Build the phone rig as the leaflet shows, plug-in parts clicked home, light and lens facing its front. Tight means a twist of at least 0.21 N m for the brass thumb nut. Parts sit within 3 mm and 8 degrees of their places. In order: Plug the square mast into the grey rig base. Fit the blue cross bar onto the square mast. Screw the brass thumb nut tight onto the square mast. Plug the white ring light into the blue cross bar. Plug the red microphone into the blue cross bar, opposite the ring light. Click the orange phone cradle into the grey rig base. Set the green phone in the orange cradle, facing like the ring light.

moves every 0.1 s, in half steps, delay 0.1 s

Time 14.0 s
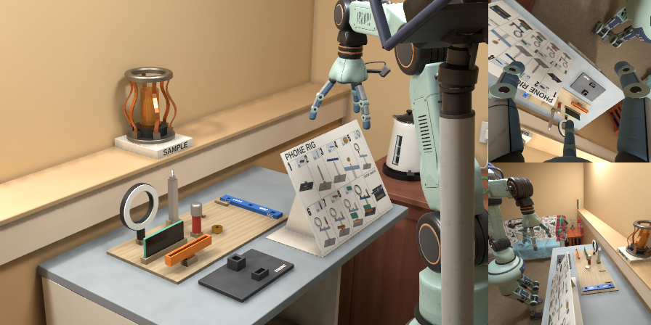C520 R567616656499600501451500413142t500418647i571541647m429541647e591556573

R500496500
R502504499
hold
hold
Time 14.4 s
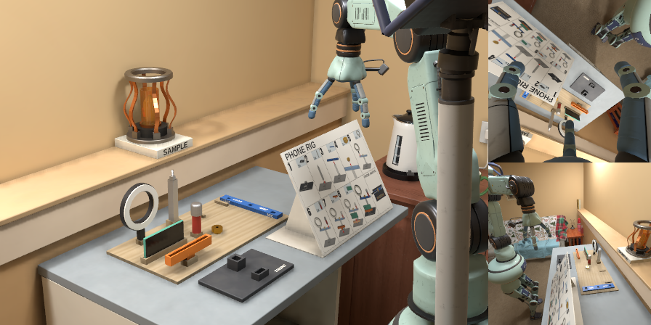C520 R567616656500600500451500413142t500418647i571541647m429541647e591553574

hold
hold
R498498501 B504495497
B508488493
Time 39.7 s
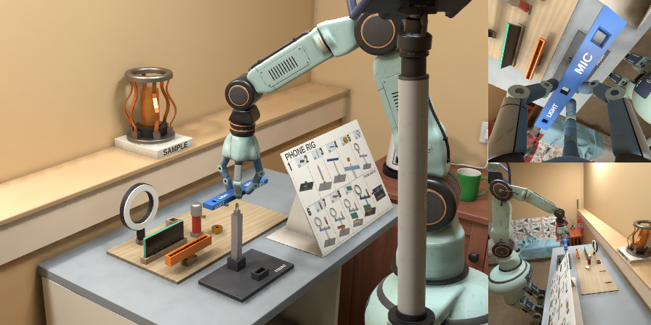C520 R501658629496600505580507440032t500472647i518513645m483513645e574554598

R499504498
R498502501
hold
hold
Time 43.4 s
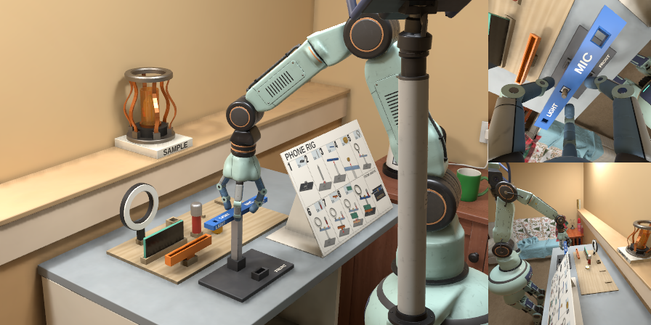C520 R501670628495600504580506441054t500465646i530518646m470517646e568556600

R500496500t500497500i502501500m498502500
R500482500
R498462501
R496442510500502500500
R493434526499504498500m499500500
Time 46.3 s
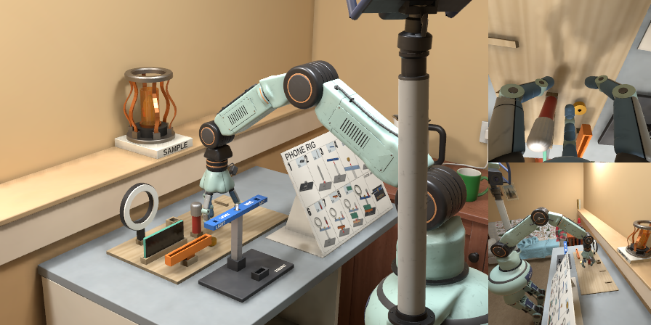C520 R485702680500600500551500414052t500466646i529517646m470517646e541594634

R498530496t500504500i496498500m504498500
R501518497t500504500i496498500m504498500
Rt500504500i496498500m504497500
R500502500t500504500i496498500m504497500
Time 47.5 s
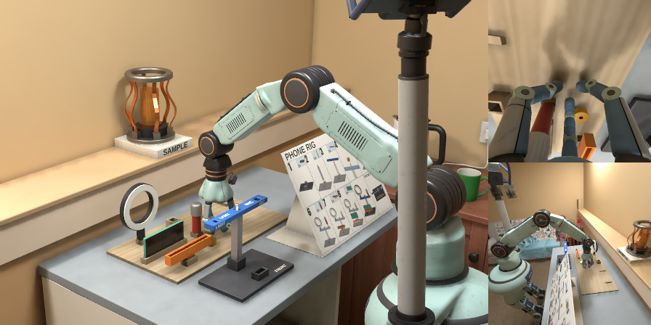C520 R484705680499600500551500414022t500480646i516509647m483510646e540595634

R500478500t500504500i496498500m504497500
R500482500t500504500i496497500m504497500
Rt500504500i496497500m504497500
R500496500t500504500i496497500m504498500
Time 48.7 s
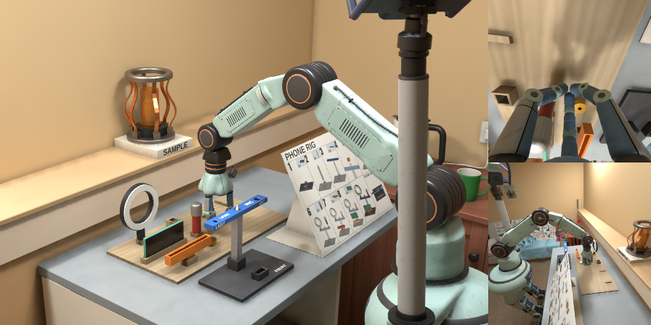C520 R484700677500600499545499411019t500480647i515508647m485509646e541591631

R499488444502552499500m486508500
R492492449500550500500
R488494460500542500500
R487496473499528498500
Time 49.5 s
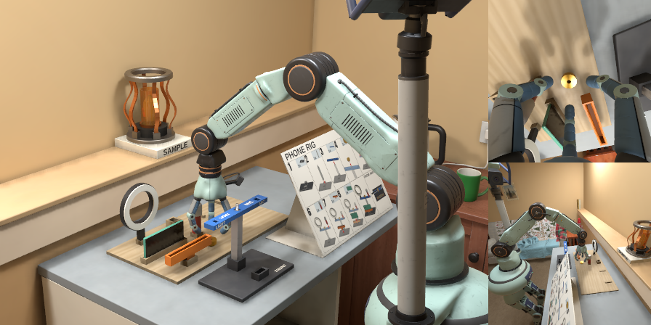C520 R481697663500600500501500400059t500462646i533519647m467519647e541586624

hold
hold
R500516500t500504500i495498500m505497500
R498532501
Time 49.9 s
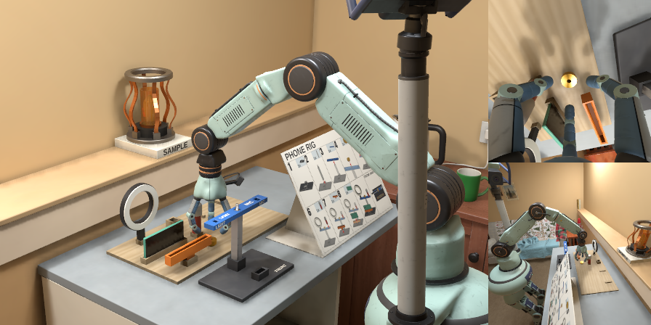C520 R481698663500600500501500400058t500463646i532519647m468519647e540586625

R498540501t500504500i496498500
R500540500t500504500i496497500m505497500
R502532499t500504500i496497500m505497500
R500518500t500504500i496497500
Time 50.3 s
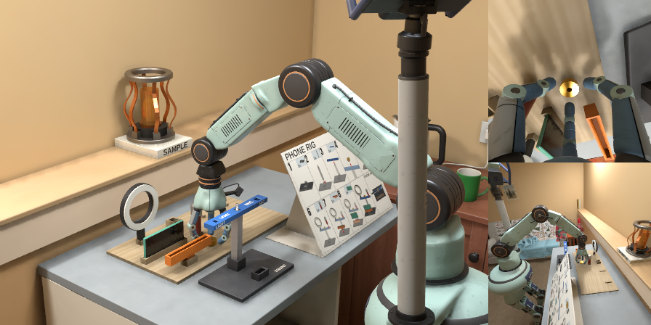C520 R481706663500600499502499400045t500469646i527515647m474515647e538591626

Rt500504500i496497500m505497500
R500502500t500504500i496498500m505497500
Rt500504500i496498500
Rt500504500i495498500m505497500
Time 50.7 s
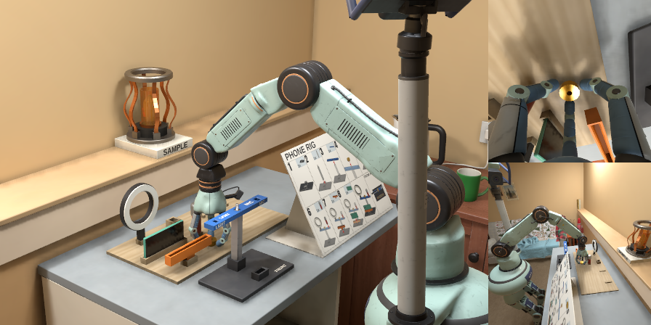C520 R481707663500600500502500400034t500474646i522513647m479512647e538591626

Rt500504500i496498500m505497500
R500498500t500504500i496497500m505497500
R500494500t500502501i499500500m501500500
R500488500t500504499i493496497m507496497
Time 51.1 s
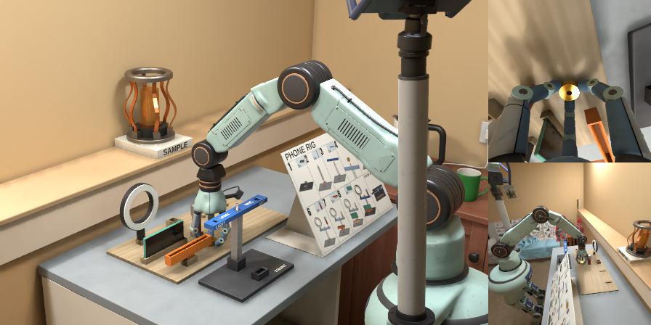C520 R481707663500600500502500400029t500476647i520511647m482510648e538591626

R500480500t500509496i487493493m513493493
R500476500t500513494i482490491m518490490
R500478500i484490491
R500482500m516491491
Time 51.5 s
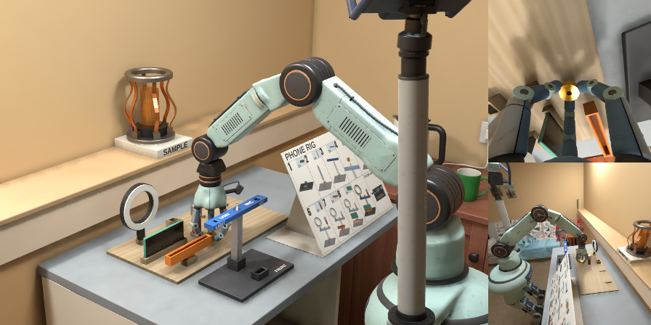C520 R481702663500600500502500400025t500478646i518511646m483509646e539588626

R500490500i485491492
R498494501
hold
hold
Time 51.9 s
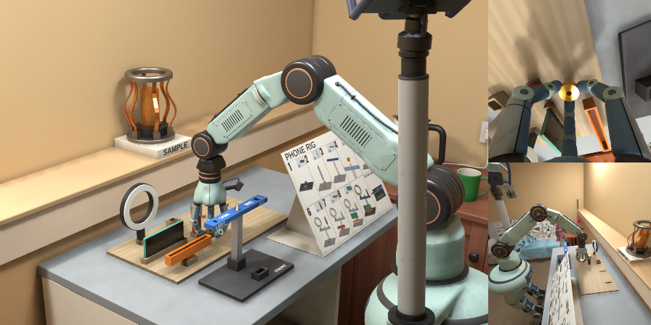C520 R481701663500600500502500400025t500478646i518511646m483509646e539588625

hold
R504478498
R507452495500498500500
R514426481500486500500
R522414465500472500500
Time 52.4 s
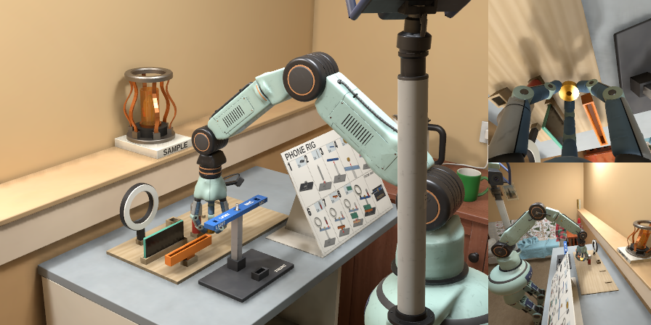C520 R482692661500600500506500400025t500478646i518511646m483509646e543582622

R527408455500456500500
R527408450500446500500
R525410445500438500500
R526414442500436500500
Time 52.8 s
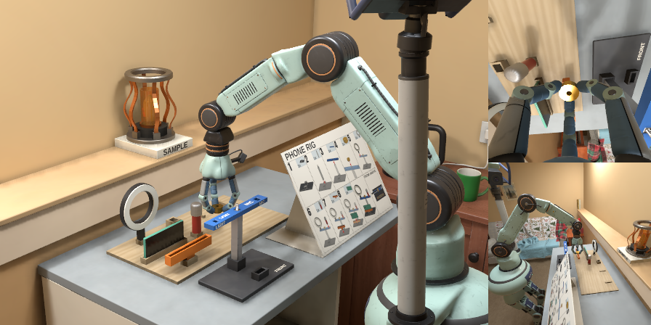C520 R488674652499600500537501407025t500478646i518511646m483509646e554568613

R531422433499436498500
R536434429497442499500
R536458434497454499500
R531480444499468498500
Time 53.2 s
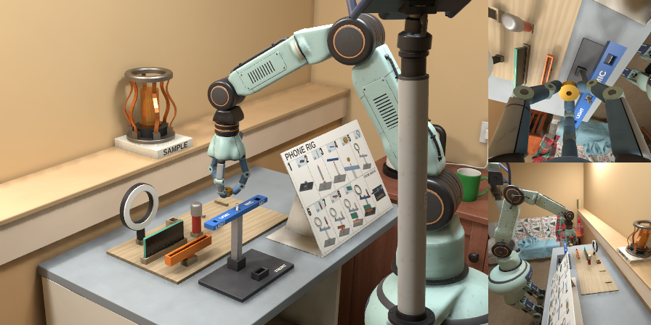C520 R495659638499600500574501432025t500478646i518511646m483509646e566558603

R521496461499482498500
R512502478498492501500
R507504491498496501500
R503502497
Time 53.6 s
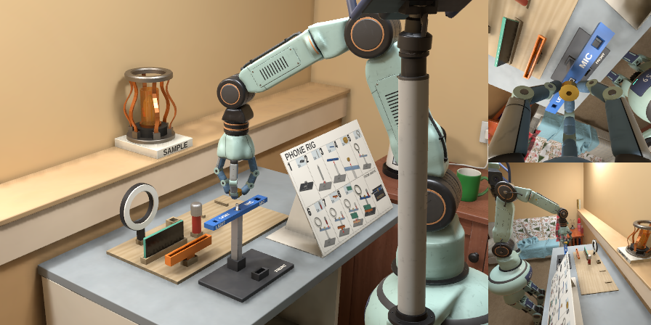C520 R499658630499600500582500442025t500478646i518511646m483509646e570556600

hold
hold
hold
R500502500
R502504499
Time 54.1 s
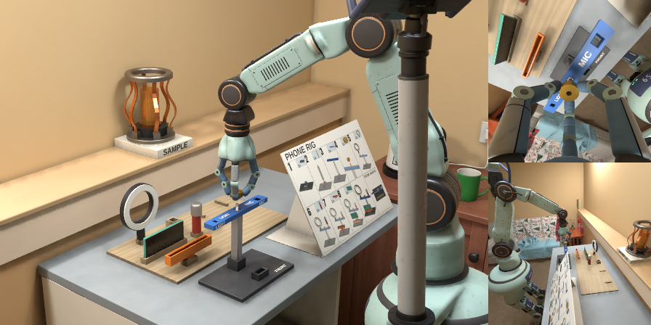C520 R499659630499600499582500443025t500478646i518511646m483509646e569556600

R502508499
R502508499502500499500
R502508499
R502506499
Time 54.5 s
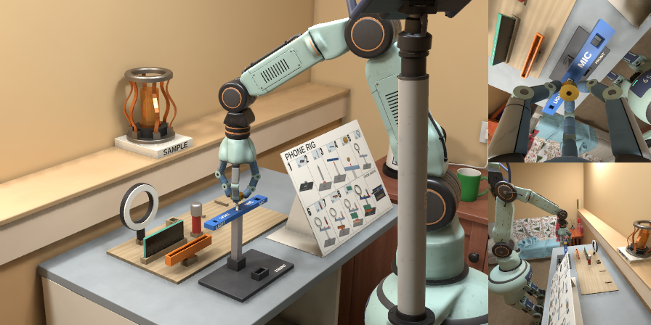C520 R500660630500600500582500443025t500478646i518511646m483509646e569556600

R502508499
R502510499
R500510500499500498500
R500510500
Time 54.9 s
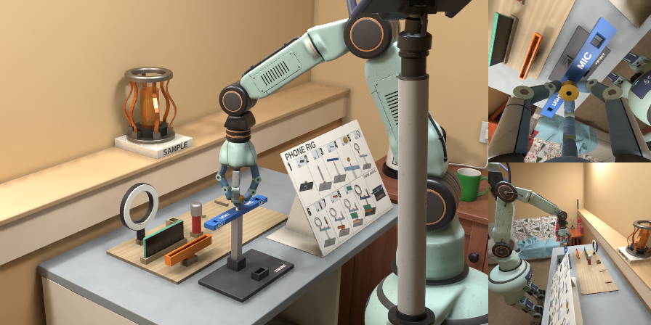C520 R500662629500600500582500443025t500478646i518511646m483509646e568557601

R500510500
R500510500t500513494i486491493m516493492
R500510500
R500510500
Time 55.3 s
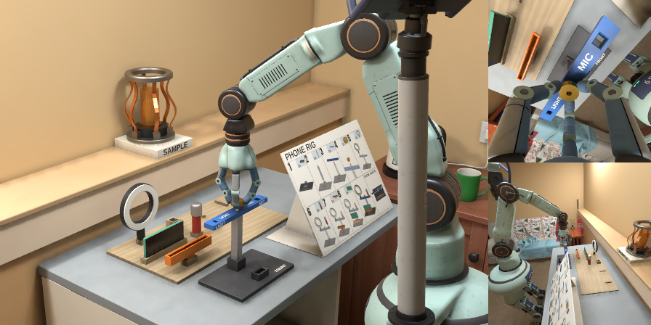C520 R500665629501600500582499443025t500478646i518511646m483510646e567557601

R502510499
R502510499
R500498500
hold
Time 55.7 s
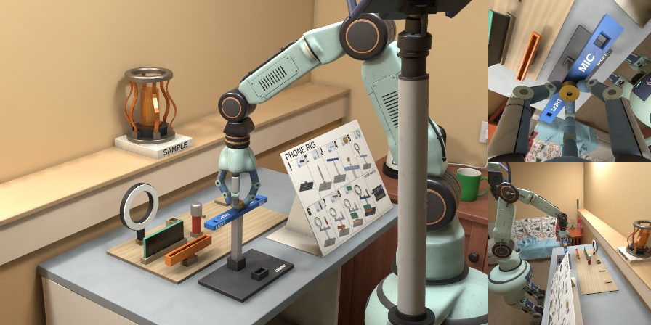C520 R500665629500600500582500443025t500478646i519511646m484510646e567557601

hold
R502500499
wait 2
R502500499500504500500t500514494i482490491m518489490
R502500499500516500500t500516491i479488488m521488487
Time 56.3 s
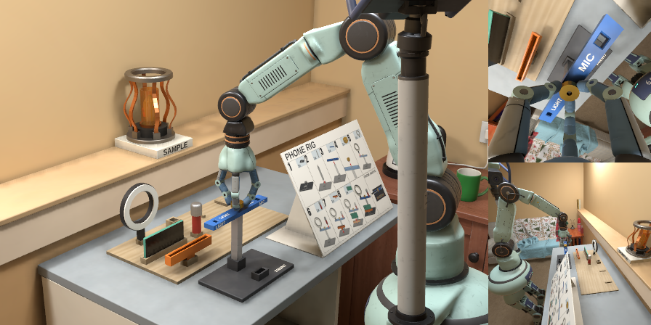C520 R500665629500600500581500442025t500478646i519510646m484510646e567557601

R502500499500554500500t500517491
R503500501500590500500m521488487
R503500501502606499500
R502500499502612499500
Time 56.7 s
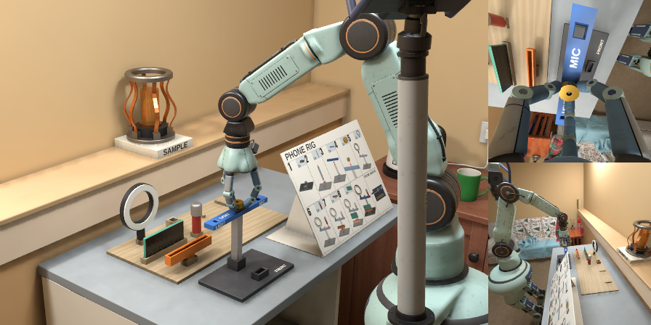C520 R500665629500600500537500407025t500478645i518510646m483510646e567557601

R502500499500614500500
R503500501500612500500
R504500500499612498500
R504500498499612498500
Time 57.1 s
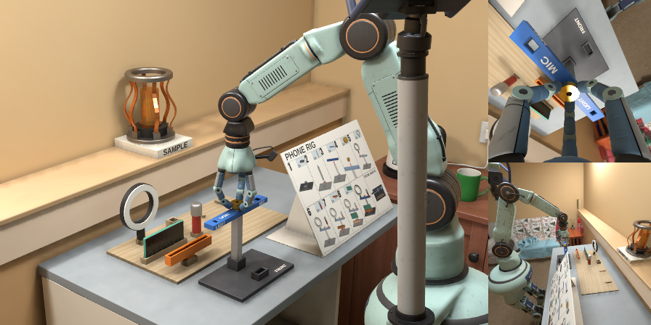C520 R499665630500600500447500415025t500478645i517511646m483510646e567557601

R504500498501612497500
R504500498502612499500
R504500498502610499500
R504500498500610500500
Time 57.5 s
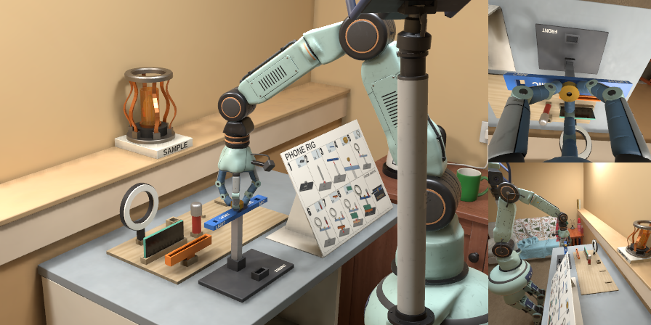C520 R499666630500600500404500472025t500479645i517511646m483510646e567557601

R503500497499612498500
R503500497499612498500
R503500497500612500500
R503498497500612500500
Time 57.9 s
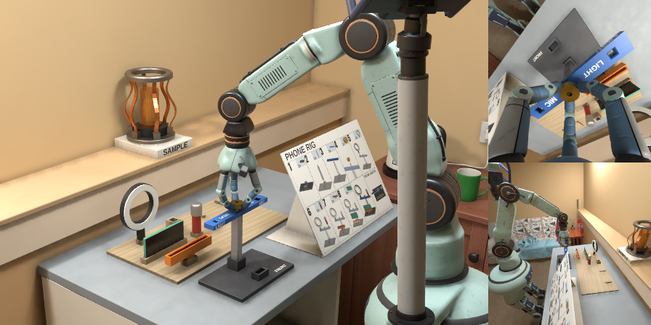C520 R500666630500600500414500551025t500479645i517511646m483510646e567557601

R503500497499612498500
R501500497499610498500t500515493i480486488m523487486
R501500497500610500500
R501500497502612499500
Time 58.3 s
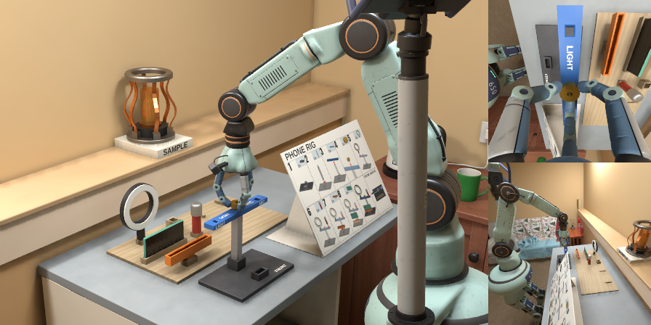C520 R500666630500600500480500598025t500479645i518511646m483511646e567557601

R501500497500612500500
R500500496500612500500
R501498497500612500500
R499500498500612500500
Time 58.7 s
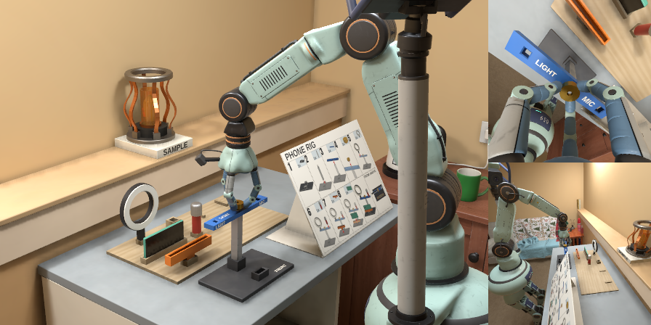C520 R500666630500600500559500581025t500479645i519510646m484511646e567557601

R499500498500612500500i477488488m521486487
R499498498500612500500
R499500498500612500500
R499500498500604500500
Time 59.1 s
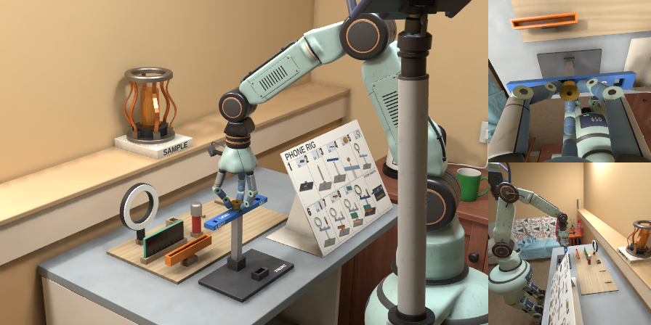C520 R500666629500600500599500511025t500479645i519510646m484510646e567557601

R500500500499564498500
R500500500499524498500
hold
hold
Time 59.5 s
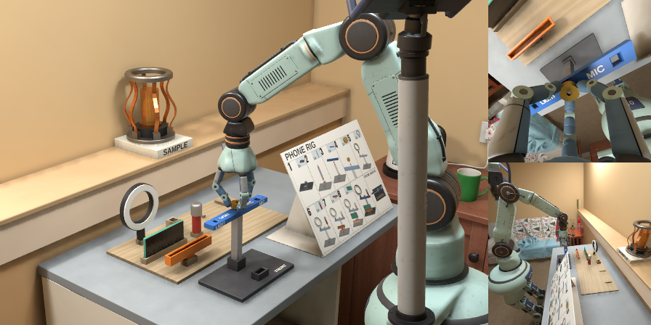C520 R500666629501600500598499482025t500478645i518511646m484510646e567557601

R500500500500494500500t500513495i483491492m516490491
R500500500500480500500t500504499i494497498m506497498
R500500500500442500500t500499500i501500500m499501500
R500500500500404500500t500497500i503501500m498502500
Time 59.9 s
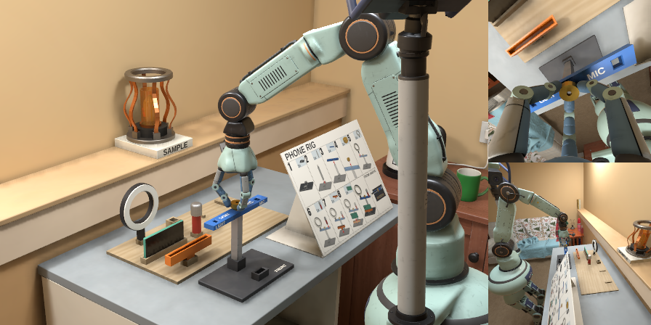C520 R500666630501600500600499502027t500477646i519512647m482510647e567557601

R500500500498384501500t500496500i504501500m498502500
R500500500498380501500
R500500500498380501500t500500499m499501500
R500500500498380501500t500501500i502501500m496502500
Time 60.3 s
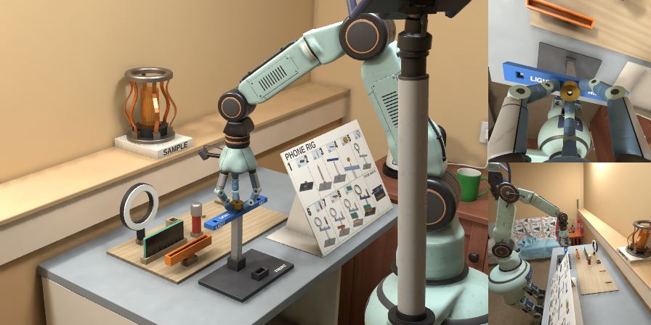C520 R500666630501600500562500578033t500474646i522513647m480511647e567557601

R500500500498380501500t500500501
R500500500499380503500t500499501m497502500
R500500500499380503500t500498501
R500500500500382500500m499501500
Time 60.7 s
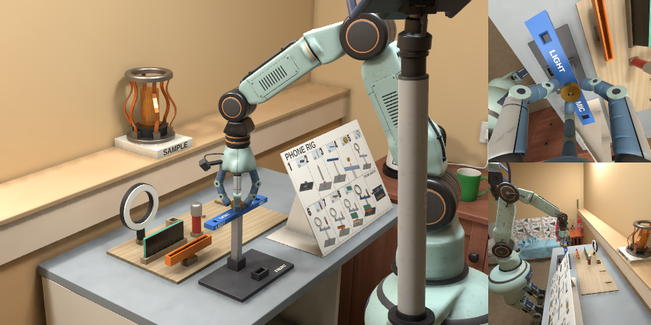C520 R500666629500600500478500598037t500474647i524513647m477513647e567557601

R500500500500382500500t500499500
R500500500500380500500
R500500500500380500500
R500500500498380501500
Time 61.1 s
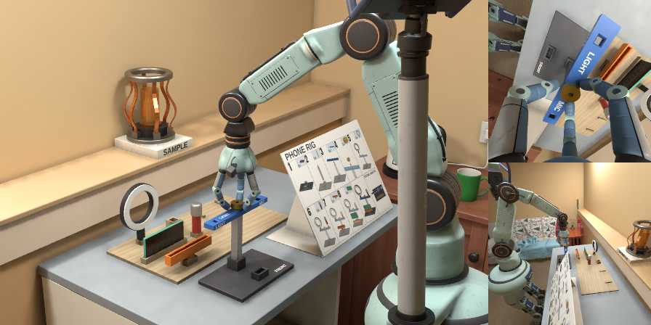C520 R500666629500600500410500545038t500473647i524513647m476514647e567557601

R500500500498380501500
R500500500500382500500
R500500500500382500500
R500500500500380500500
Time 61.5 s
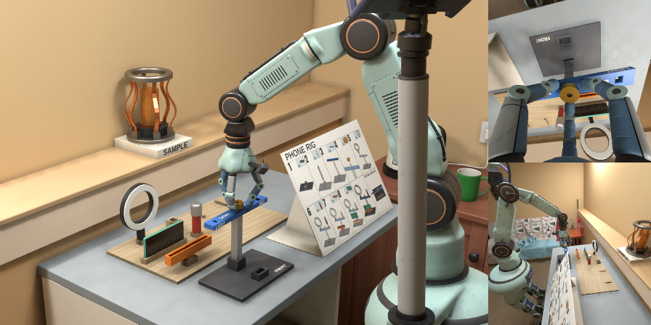C520 R500666629500600500409500458038t500473647i524513647m476514647e567557601

R500500500500380500500
R500500500500378500500
R500500500498380501500
R500500500498380501500
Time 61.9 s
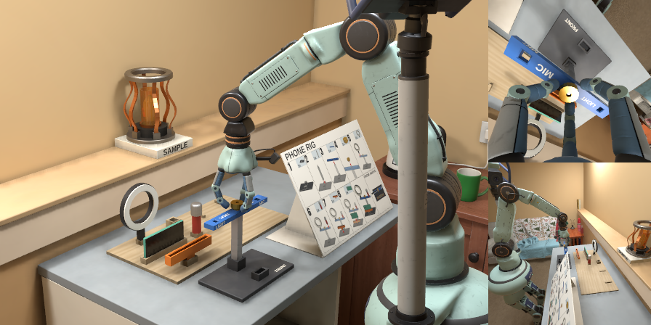C520 R500666629500600500476500403038t500473647i524513647m476514647e567557601

R500498500500380500500
R500498500500380500500
R500500500500380500500
R500502500498388501500
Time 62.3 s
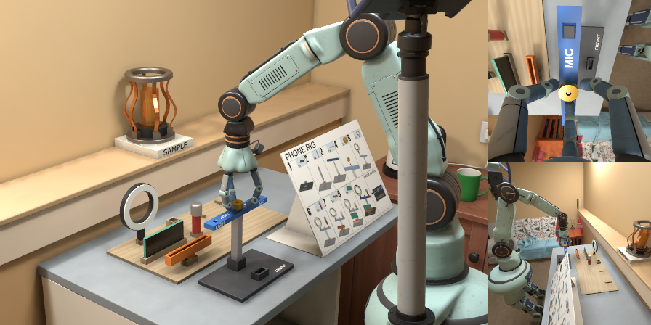C520 R500665630501600500560500420038t500473647i524513647m476514647e567557601

R500500500498428501500
hold
hold
hold
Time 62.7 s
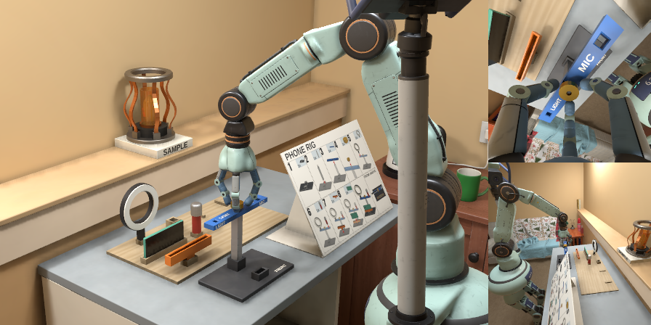C520 R500665630500600500582499443038t500473647i524513647m476514647e567557601

R500500500500506500500t500505500i495498500m504497500
R500500500500512500500
R500500500500516500500t500505500i496497500m504497500
R502500499500524500500t500499500i496497500m505497500
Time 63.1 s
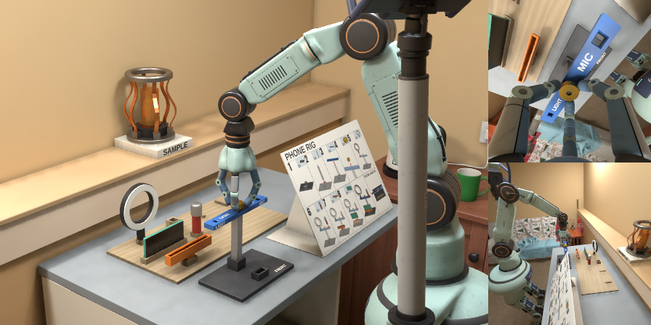C520 R500665630500600499578499437030t500476647i520512647m480511647e567557601

R502500499502556499500t500499500i496497500m505498500
R500500500502590499500i499500500m505498500
R500500500500606500500t500506498i495497497m505497497
R500500500500610500500t500513495i486493492m513491492
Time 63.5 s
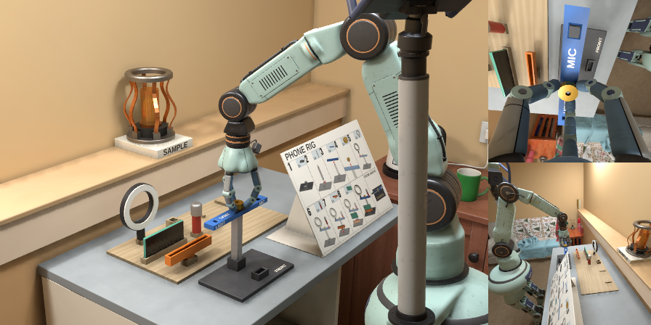C520 R500665629500600500531500405028t500475647i519510647m483512647e567557601

R500500500502610499500t500520492i478488487m520486487
R500500500502610499500t500520491i478488487m521485486
R500500500500610500500
R501498502500610500500
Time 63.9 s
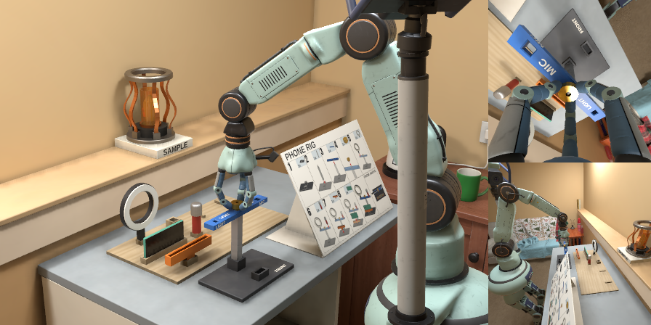C520 R500666629500600500452500413025t500478646i516510646m483512646e567557601

R503498501499610498500m521485486
R502498499500610500500
R503498501500610500500
R503498501500612500500
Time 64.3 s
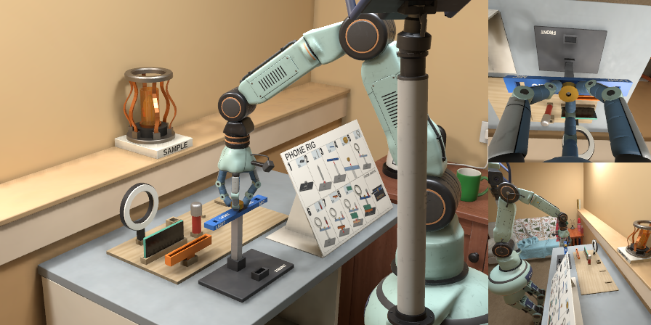C520 R499666629500600500403500476025t500478646i516510646m483512646e567557601

R504498498499610498500
R504498498499610498500
R504498498502610499500
R504498498502610499500
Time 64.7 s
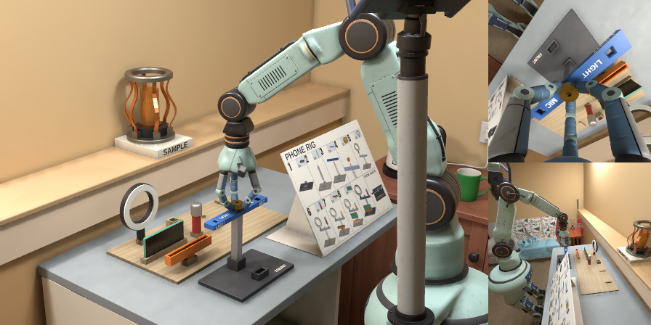C520 R499666630500600500416500555025t500479646i516510646m483512646e567557601

R504498498500610500500t500517492m521483486
R504498498499610498500
R506498498499610498500
R505498496500610500500
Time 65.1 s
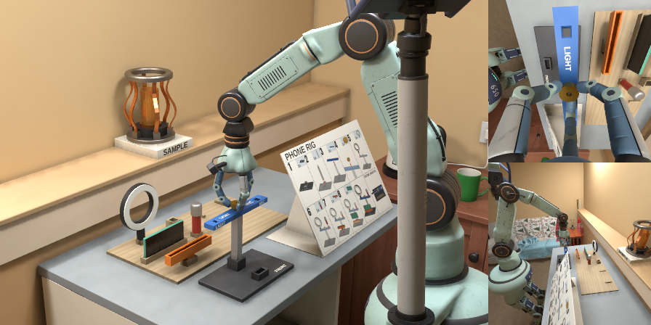C520 R499666630500600500483500599025t500479646i517510646m483512646e567557601

R505498496500610500500
R503498497500610500500
R503498497501610497500
R502498495501610497500
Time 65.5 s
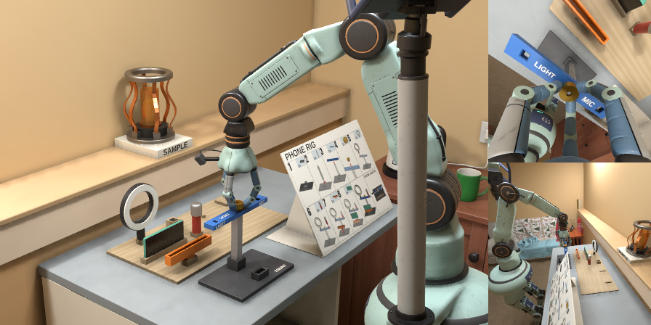C520 R500666630500600500561500579025t500478646i517510646m484512646e567557601

R502498495500610500500
R502498495500610500500i478489488
R500498496500610500500
R500498496500600500500
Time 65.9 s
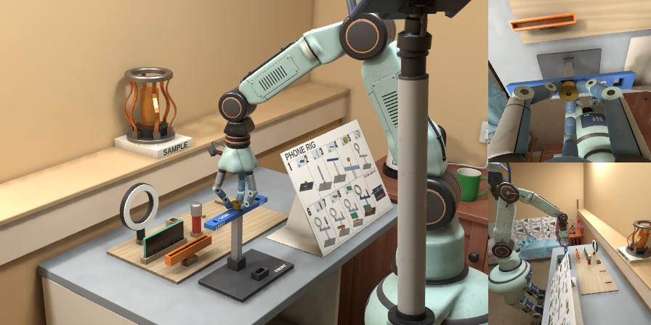C520 R500666630500600500600500510025t500478646i517510646m484512646e567557601

R501498497500564500500
R501498497500524500500
hold
hold
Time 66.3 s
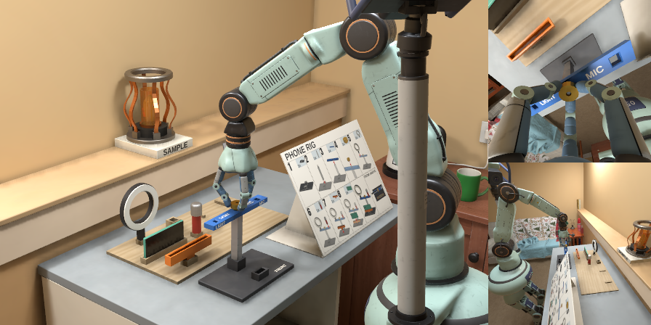C520 R500666630500600500598500480025t500478646i517510646m484511646e567557601

R498498496500494500500t500514494i483491491m516487490
R498498496500480500500t500505498i494497497m506496497
R499498498500440500500t500499500i501500500m499501500
R499498498500402500500t500497500i503501500m498502500
